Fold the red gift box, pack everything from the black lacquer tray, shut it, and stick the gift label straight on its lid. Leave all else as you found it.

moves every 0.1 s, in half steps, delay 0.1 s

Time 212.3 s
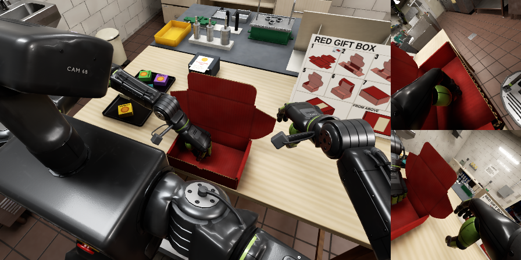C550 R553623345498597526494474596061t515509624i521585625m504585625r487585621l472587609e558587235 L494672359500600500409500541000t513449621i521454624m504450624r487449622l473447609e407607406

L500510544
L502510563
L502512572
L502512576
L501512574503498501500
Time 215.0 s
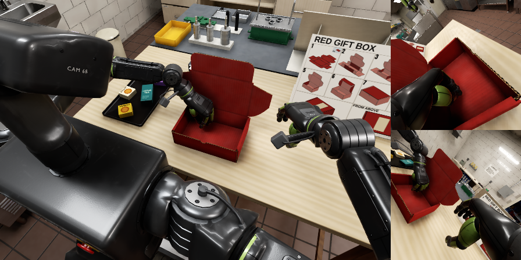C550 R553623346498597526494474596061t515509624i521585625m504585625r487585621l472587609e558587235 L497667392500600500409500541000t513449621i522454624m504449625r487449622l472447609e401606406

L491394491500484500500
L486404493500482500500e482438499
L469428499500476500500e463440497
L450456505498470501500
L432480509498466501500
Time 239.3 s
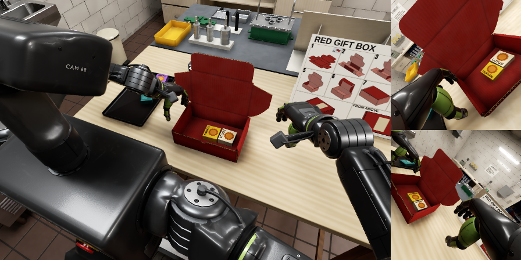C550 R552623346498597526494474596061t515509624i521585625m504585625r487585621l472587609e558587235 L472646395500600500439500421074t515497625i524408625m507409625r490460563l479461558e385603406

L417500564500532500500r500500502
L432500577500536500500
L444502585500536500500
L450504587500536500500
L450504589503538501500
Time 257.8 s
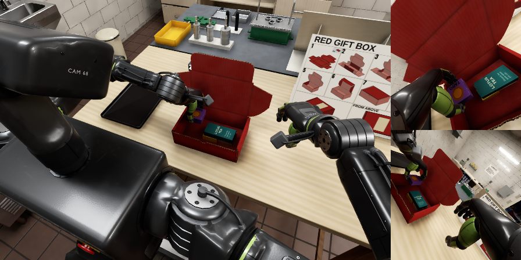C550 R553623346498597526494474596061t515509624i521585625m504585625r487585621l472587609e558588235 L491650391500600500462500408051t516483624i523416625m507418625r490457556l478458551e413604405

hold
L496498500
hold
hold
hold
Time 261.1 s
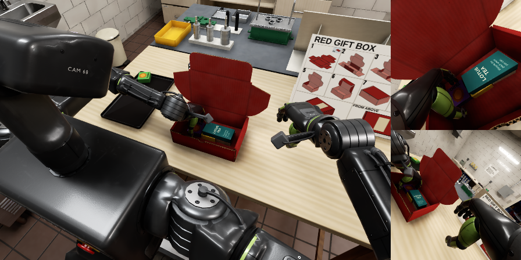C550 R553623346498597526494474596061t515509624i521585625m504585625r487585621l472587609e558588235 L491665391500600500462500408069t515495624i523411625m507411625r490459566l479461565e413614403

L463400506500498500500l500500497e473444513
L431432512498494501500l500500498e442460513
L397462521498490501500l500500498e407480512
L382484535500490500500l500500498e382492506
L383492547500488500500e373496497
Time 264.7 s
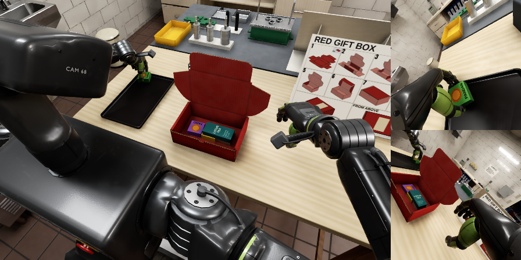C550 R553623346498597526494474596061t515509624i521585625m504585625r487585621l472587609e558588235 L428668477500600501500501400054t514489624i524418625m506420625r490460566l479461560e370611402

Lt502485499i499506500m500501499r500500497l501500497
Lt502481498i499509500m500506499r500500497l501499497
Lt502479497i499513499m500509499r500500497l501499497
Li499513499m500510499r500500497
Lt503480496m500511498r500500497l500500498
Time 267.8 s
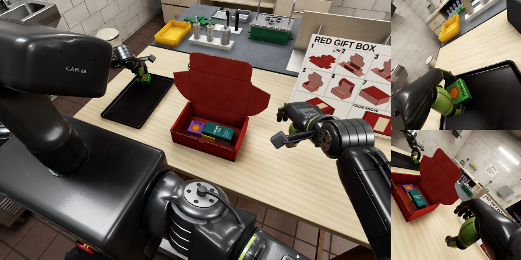C550 R553623346498597526494474596061t515509624i521585625m504585625r487585621l472587609e558588235 L428671472500600500500500400051t515485624i524419625m506419625r490460561l479460555e367611401

L499490498t501480496r500500497l500500498
L499448498
L499402498r500499497l500499498
L506392484e489456501
L515412460500502500500e488462499
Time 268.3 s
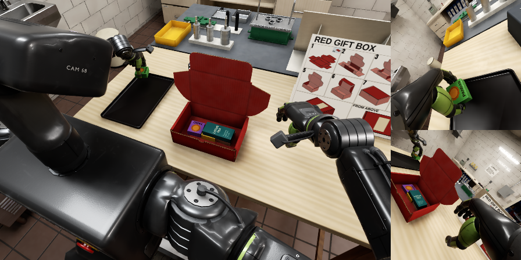C550 R552623346498597526494474596061t515509624i521585625m504585625r487585621l472587609e558588235 L429657472500600500500500400051t515485624i524419626m507419625r491459558l479460552e366607401

L530442427499508498500r499499499l500499499e485476496
L542468399499512498500e484488494
L547484382498514501500e486498493
L551488376498516501500t502480497r500498499e497496499
L553492375497514499500e506496504
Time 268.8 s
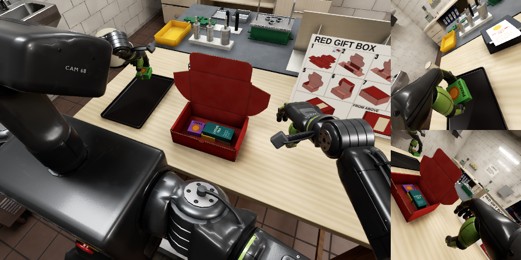C550 R553622346498597526494474596061t515509624i521585625m504585625r487585621l472587609e558587235 L438646448500600501490501400051t515485624i524419626m507419625r490458556l478458551e362602399

L552496373497514499500e519502509
L553488375499514498500e533498514
L554490372498516501500e549494520
L557492379498516501500
L564494389497514499500
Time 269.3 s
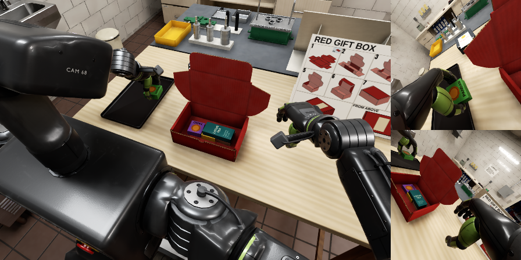C550 R553623346498597526494474596061t515509624i521585625m504585625r487585621l472587609e558588235 L452644415500600501477501403051t515485624i524419626m507419625r490457556l478458551e368601402

L581496408497514499500
L599500428498514501500
L614502450498514501500e630496506
L619508463500512500500e624500496
L600522474499510498500e599510490
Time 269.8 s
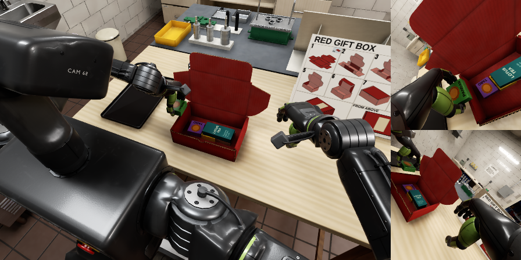C550 R553623346498597526494474596061t515509624i521585625m504585625r487585621l472587609e558588235 L478644395499600500465500406051t515485624i524419626m507419625r490457556l478458551e397601407

Re500500500 L575536481499508498500e570518490
L537528490
L510504498501502497500
hold
hold
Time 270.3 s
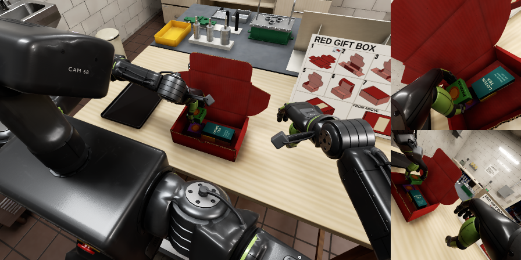C550 R553623346498597526494474596061t515509624i521585625m504585625r487585621l472587609e558587235 L492650391499600500460499408051t516485624i524419626m507419625r490457556l478458551e413604405

hold
hold
L497536499
L497572499
L495572498
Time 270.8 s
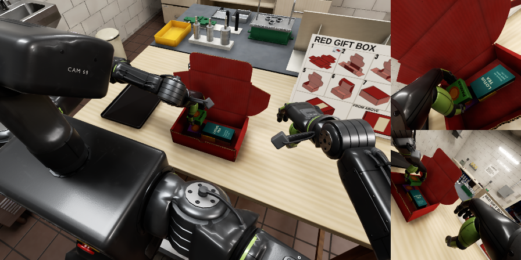C550 R553623345498597526494474596061t515509624i521585625m504585625r487585621l472587609e558587235 L492655391499600500460500408051t516485624i524419626m507419625r490457556l478458551e413605404

L497550499
L497526499
hold
hold
hold
hold
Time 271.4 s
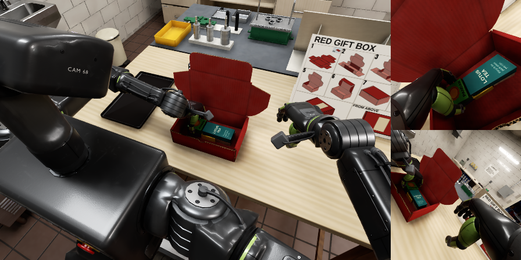C550 R553623346498597526494474596061t515509624i521585625m504585625r487585621l472587609e558587235 L492665391500600500460500408051t516485624i524419626m507419625r490457556l478458551e413613404

L497498499t501490499i499505500m500505500
Lt500501500i500501500m500501500
Lt500502500i500498500m500498500
Lt500504500i500496500m500496500
Lt500509500i500491500m500491500r500501502l500501501
Li500493500m500493500r500504503l501503503
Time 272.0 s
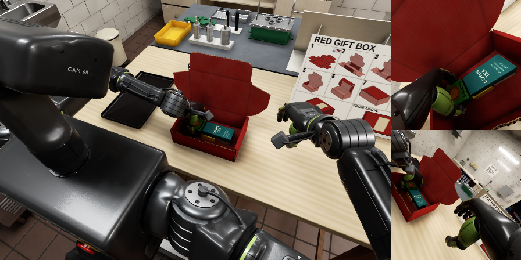C550 R553623346498597526494474596061t515509624i521585625m504585625r487585621l472587609e558587235 L492665391500600500461500408057t516488625i524416626m507416625r490457556l478458551e413613404

Lt500505500i500497500m500497500r500501505l501502505
Lr500501504l500501504
Lr500499505l500500503
Lr500501505l500500503
hold
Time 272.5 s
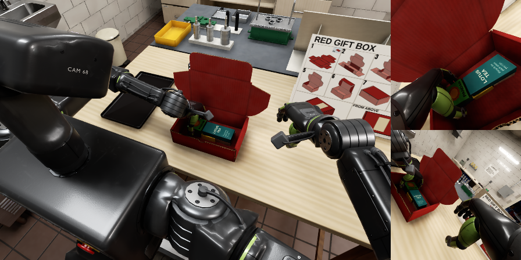C550 R553623346498597526494474596061t515509624i521585625m504585625r487585621l472587609e558587235 L492665391500600500460500408069t515495625i524411626m507411625r490459562l478461556e413613404

Lr500500502
Lr500500501l500500502
L497472497e503478503
L496424495e504456505
L488394499504504498500e494444507
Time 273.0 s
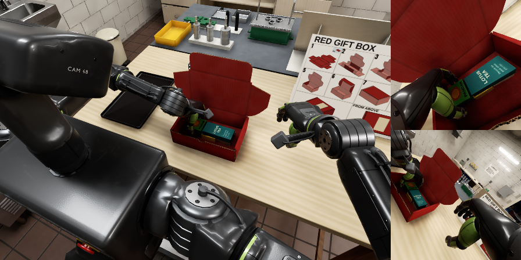C550 R553623346498597526494474596061t515509624i521585625m504585625r487585621l472587609e558587235 L492661391500600500460500408068t515495625i524411626m507411625r490460566l478461559e413611404

Re500504500 L471394504505512497500e468442512
L448406517508524494500e426446516
L424418531514536492500
L406424541517546490500
L401430543519548489500
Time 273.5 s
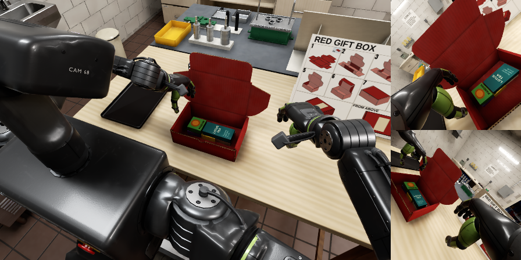C550 R553623345498597526494474596061t515509624i521585625m504585625r487585621l472587609e558587235 L479635396506599508442510419068t515495625i524411626m507411625r490460566l478461559e397597407

L405432542518548487500
L405430542519548489500
L405432543517546490500
L405434543517544490500
L423446538516536491500
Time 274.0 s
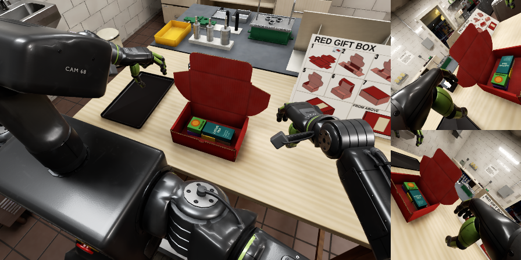C550 R553623346498597526494474596061t515509624i521585625m504585625r487585621l472587609e558587235 L454617408522596519415528455068t515495625i524411626m507411625r490460566l478461559e352595394

L461470520508518494500
hold
hold
hold
hold
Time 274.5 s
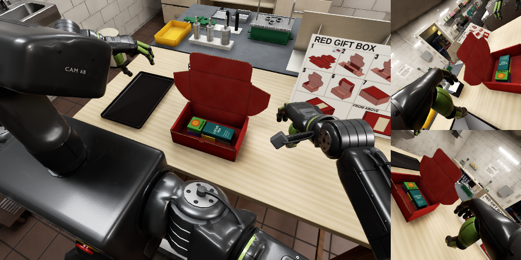C550 R553623346498597526494474596061t515509624i521585625m504585625r487585621l472587609e558587235 L447612411528594521411533468068t515495625i524411626m507411625r490460566l478461559e339596384

hold
L498502501
L498502501
hold
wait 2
Rt500498501i500502501m500501500r500499500
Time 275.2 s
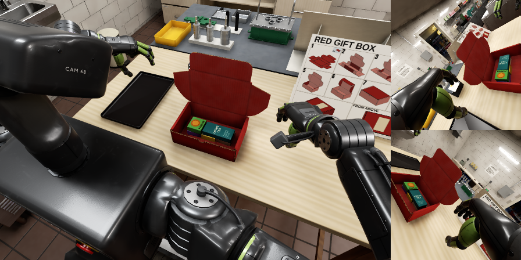C550 R552623346498597526494474596061t515509624i521585625m504585625r487585621l472587609e558587235 L447612412527594521411533467068t515495625i524411626m507411625r490460566l478461559e339596384

Rt500492501i501509501m500506500r500486496l501494500
Rt500485501i502513501m501514501r501465481l504473496
Rt500482499i503517498m502519500r503458457l507454476
Rt500486498i502512498m502516500r503471452l505460456
Ri501507498m501509499r502489465l503480456
Rr500499485l500497474
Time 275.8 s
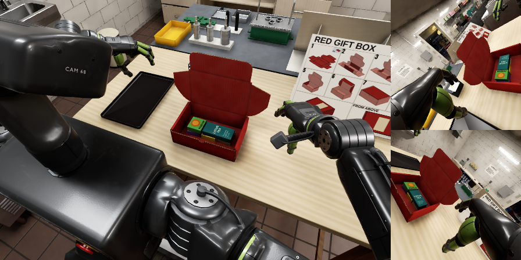C550 R552623346498597526494474596096t515491624i524603625m506603626r490541582l478541587e558587235 L447612412527594521411533467068t515495625i524411626m507411625r490460566l478461559e339596384

Rr500500495l500501494
Rl501500498
Rl501500498 B496493501
Rl500501497 B488480503
Rl500500499 B480467505
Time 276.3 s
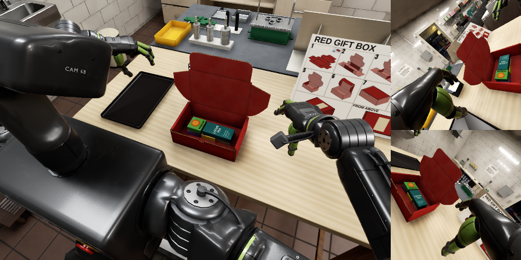C550 R553623345499597526494474596096t515487623i524606624m506606625r490540566l479538561e559587234 L447613411528594521412533467068t515495625i524411626m507411625r490460566l478461559e340596383

Rl500501499 B476460505
B475459505
B478464505
B485475504
hold
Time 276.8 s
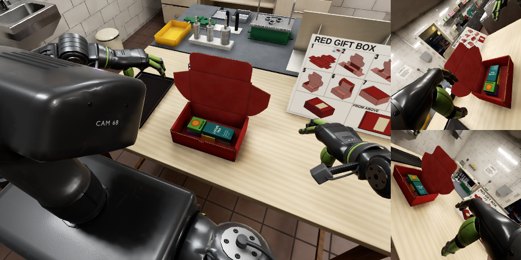C550 R566623327498596527492473596096t515487623i524606624m506606625r490540566l479539559e573587218 L460612390527594522412533466068t515495625i524411626m507411625r490460566l478461559e351596362

hold
hold
hold
hold
hold
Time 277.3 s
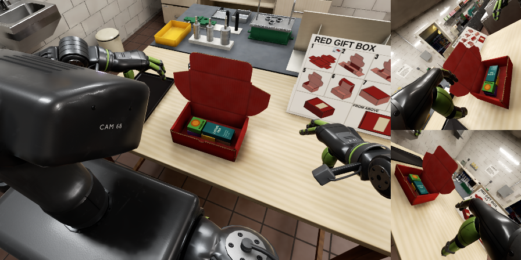C550 R565623327498597526491474596096t515487623i524606624m506606625r490540566l479539559e575587216 L459613391527594521412533465068t515495625i524411626m507411625r490460566l478461559e352596360

hold
hold
hold
R485480537509480496500t500512502i500494501m500493500 L491492519507518497500
R476462571517460495500t500517502i500488501m500488500 L485482537514538492500
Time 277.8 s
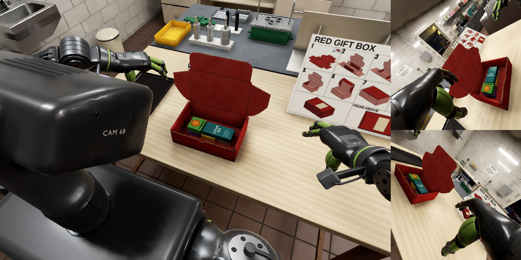C550 R567623326498597526492474596096t515487623i524606624m506606625r490540566l479539559e575587216 L460612390527594522412533465068t515495625i524411626m507411625r490460566l478461559e353596360

R472456586521452493500i500487501m500488500 L483478551518544490500
R472456586521452493500t500508500i500489500m500488500 L485478552519544489500
R472456586523452492500t500505500i500497500m500496500r500500499 L490480548519546489500
R473456584523452492500t500501500i500497500m500496500r500501500 L496484545518546490500
R476462580523452492500t500509500i500497500m500496500r500500499 L507490543518546490500
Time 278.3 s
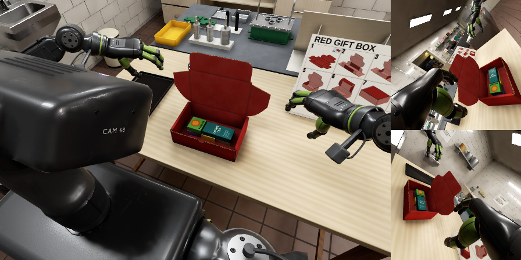C550 R559612348490591541452460578070t515505625i524590626m506590625r490540566l479539559e587599240 L457607401543588521410543507068t515495625i524411626m507411625r490460566l478461559e353599360

R477470578523452492500t501519499i499491500m500490499r500500497l500500497 L519496540519546489500
R482484573520454491500t500502500i500499500m500498500r499500500l500499500 L532504539519546489500
R484496568520454491500t500492500m500502500r500500501l500500501 L541508539518544490500
R485506561523454492500 L551512537518544492500
R488514558523452492500e476518600 L557516536520546491500e610502553
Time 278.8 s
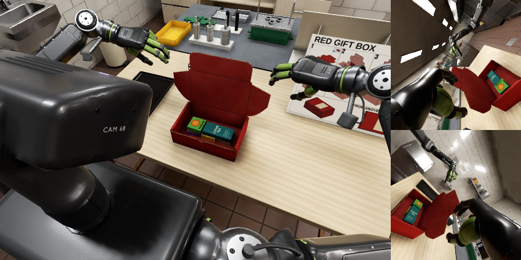C550 R553605369476583550421453540059t515512625i523586626m506586625r490540565l478539559e588609271 L464606412560579512427547550068t515495625i524411626m507411625r490460566l478461559e369605372

R489518555520452491500 L559516536519544489500
R487516556520454491500 L554516533517540493500
R486516558521454493500 L535510520511526495500
R487514556521456493500
R486508534515472494500 L496496500503500501500
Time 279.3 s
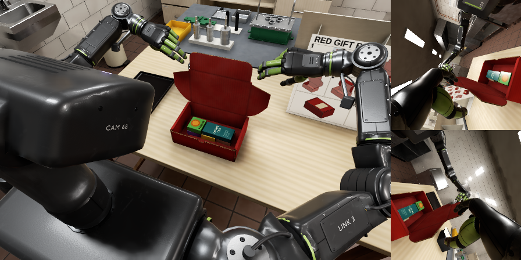C550 R550609386458575551411455492068t515505625i524588626m506588625r490540566l478539560e579611299 L479610421569573499456543579068t515495625i524411626m507411625r490460566l478461559e398604383

R491500508505490496500
L498498494500500500500
L502498495
hold
hold
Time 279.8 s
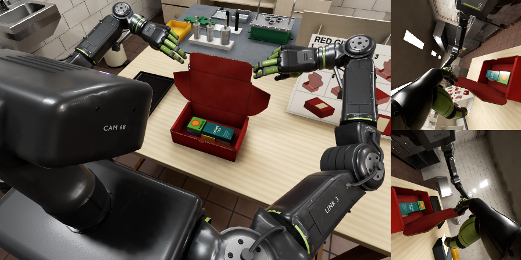C550 R549610390453573550412458478068t515505625i524588626m506588625r490540566l478539560e574608308 L478610421569573499456542580068t515495625i524411626m507411625r490460566l478461559e398604383

R497498499 L499498498
hold
L500496496
hold
hold
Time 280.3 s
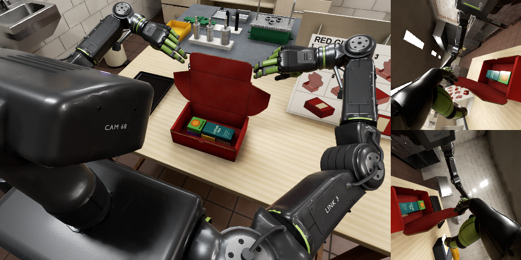C550 R549610390453573550412458478068t515505625i524588626m506588625r490540566l478539560e574608308 L479610421569573499456542579068t515495625i524411626m507411625r490460566l478461559e398603383

hold
R486538497502500499500 L509540490
R471578499 L518580481503502501500
R471588504e496546491 L521590484e502542495
R479572507 L519572489
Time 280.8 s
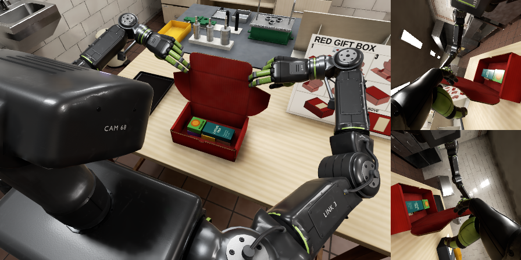C550 R545621391453573550412459478068t515505625i524588626m506588625r490540566l478539560e574614307 L482621419568573499457541580068t515495625i524411626m507411625r490460566l478461559e398608382

R488542503 L510540493
hold
hold
hold
L499498498
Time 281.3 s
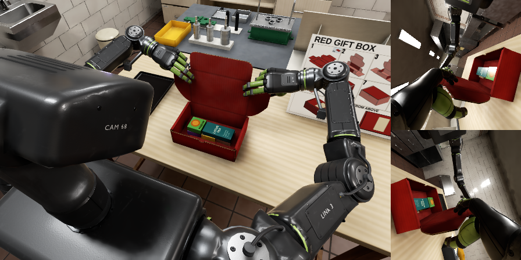C550 R543629392453573550412459478068t515505625i524588626m506588625r490540566l478539560e573619306 L484629418568573499457541580068t515495625i524411626m507411625r490460566l478461559e398613382

hold
hold
R498496496
hold
R500498496
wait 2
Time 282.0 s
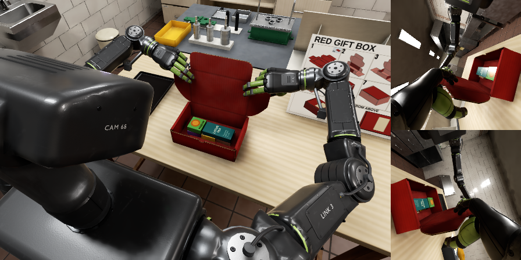C550 R543629392453573550412459478068t515505625i524588626m506588625r490540566l478539560e573619306 L484629418568573499457541580068t515495625i524411626m507411625r490460566l478461559e398613382

hold
Le515516500
Le523530499
L501498497e524530496
Le523524497
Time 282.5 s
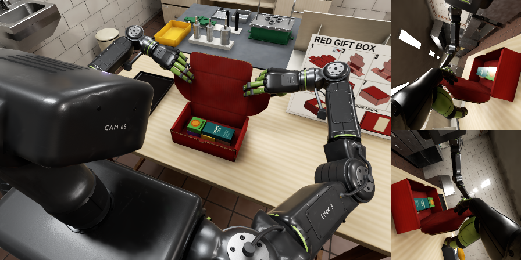C550 R543629392453573550412459478068t515505625i524588626m506588625r490540566l478539560e573619306 L484629418568573499457541580068t515495625i524411626m507411625r490460566l478461559e400616381

Le524524496
L498498496e526524495
Ri500499500m500498500 Lt500498500m500502500e529522496
R497496497496510500500t500509500i500489500m500488500 L499496494496490502500t500489500i500510500m500512500
R495494493489524500500 L500496489492476506500e482532488
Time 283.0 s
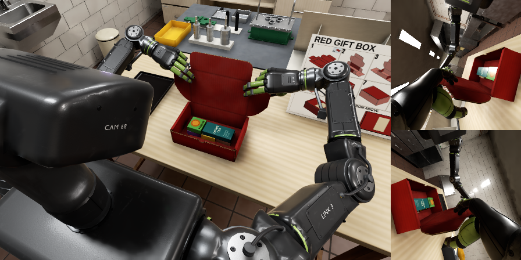C550 R543629392454573550412459479067t515505625i524587626m506587625r490540566l478539560e573619306 L484629418568573500456542580067t516494625i524412626m507412625r490460566l478461559e405623380

R492492491487532501500t500509500i500490500m500494500 L498492486491468508500t499489500i500510500m499500500e469532485
R491492489486534502500t500502500i500499500m500499500 L498492486491466508500t500501500i500497500m499499500
R489492490486534504500t500501499i500499499m500499499r500500499l501500499 L500492485488468507500t500496500i499498500m499502499r500500498l501500498
R487492490485532506500t501508499i500497499m500495499r500500497l501500497 L502492484485468506500t501490498i499501499m500508498r500500497
R485490491485532506500t501515498i499493499m500492498 L502490484485468505500t501486498i499505499m500508498l501500497
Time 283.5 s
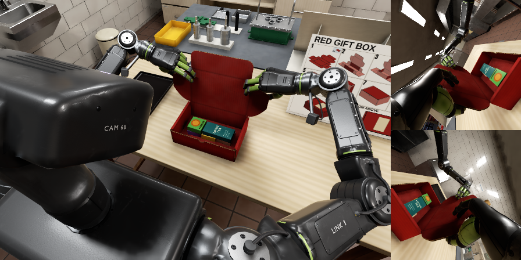C550 R541628390467579552411456511050t514512624i524577625m506578625r490540566l479539559e579621295 L483628416560579510432544559053t515486625i523418626m506418625r490460565l479461559e397631376

R485490491484532509500r500500497 L501490482485468505500t501483497i500509499m499512498r500500497
R487492490485530511500t501515498i499491499m499490499r500500497l500500498e515486474 L502494484482468503500t501486498i500509499m499510499r500500497l501500498
R490494491483530512500t501508499l501500498 L503496486479470502500m499509499l501500498
R491494493485530515500t501504500i500496500r500500497l501501498 L501496487478470501500t502493499m500506500r500500497l500500498
R489496494488530518500t502502500i501500501m500498501r500500497l500501498 L501496487478470499500t502496500l500500498
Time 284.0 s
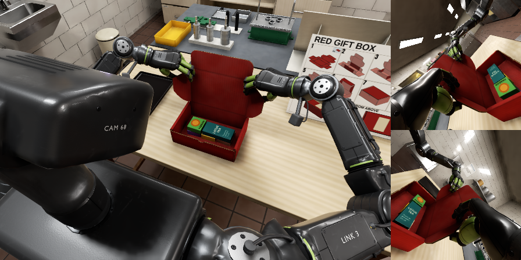C550 R539627388474584547423452542028t513523624i522566624m506567624r490540561l479540555e583618287 L484627412553584513417548528028t513473623i523430624m506431623r491460561l480461555e389633373

R489498494489528520500t502500500m500501501l500500498 L501498487478472494500t502499500i500499501m500500501r500500497l500500498
R491496493489528520500t503499500i501502500r500501499l500501499 L503498488477472492500t502501500i501498501r499499499l500499499
R491498495492528521500i500507500m500508501 L503498488478474490500t503501500m500498501r499498500
R491498495495528524500t503500500i500507500m500509501r499501502l500500502 L502498488479474487500t503501500i500498500m500497501r499499502l500499501
R491500495496526526500t503500501i500506501r499500503 L502500488479472487500t504501500r500500503l500500502
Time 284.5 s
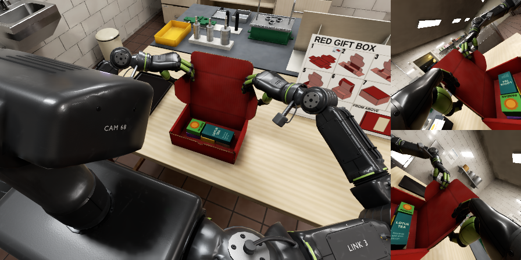C550 R537627387470583547447445564033t512521624i523570625m506567624r491541559l479541553e585617280 L484627410555583509417556496030t512476624i524429625m507433624r490459559l479460553e383636369

R489500496498526525500t503499501r500500503l500499503 L504502489480472485500l500501503e479514483
R489502496501528523500r500500503e507490480 L504502489483474481500t504501501r500500503
R489502496506528524500t504499500l501499502e505494481 L504504489485474480500t504501501l501501502
R489502496507526525500r500500502e497520484 L506504489486474478500r500500502l501500502
R488504497506524524500t504499500e486556488 L506504489489476479500t504503500i500498500m499494500r500500502
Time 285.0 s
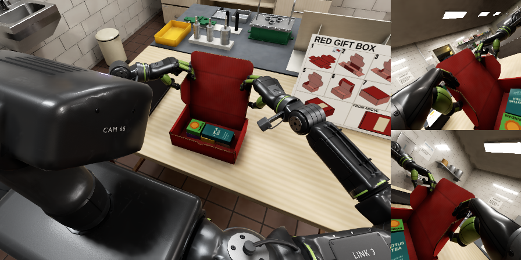C550 R534627386465575556478435573038t511520624i524574626m507573625r490540563l479540557e587615274 L486627408565575512432565467033t511478624i523427625m507431625r490459563l479461557e378641364

R493502499506520519500l500500501e482564493 L505502491491482484500
Rm500501500r500500501 Ll500500501
hold
Lm500498501
hold
hold
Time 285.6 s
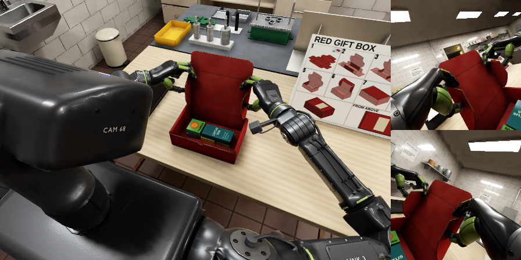C550 R533628387464569562492431572040t513520624i524574626m506574625r490540565l479539558e585625272 L487628407571569515442569457039t513480624i523425625m506426625r490459564l479461558e378647359

R500494496497490493500t502504500i500496499m500496500 L495494498505508507500r500501501
R503488492495478485500t503509499i500493499m500493499r500500499e522420506 L489488496509518516500t502502501i500499500m500498500
R509482492496478480500t503515497i499491498m500491498r500500497l500500498e517430504 L486484497511522519500t502504501i500497500m500496500l500500501
R510482493496480480500t503517497i499492499m500492498l501500497e507464506 L484480498512520517500t502504500i500495500m500495500r500500501
R509472492497478482500t501497501i500503501m500503501r500500502l500500502 L483466501511520515500t502503500
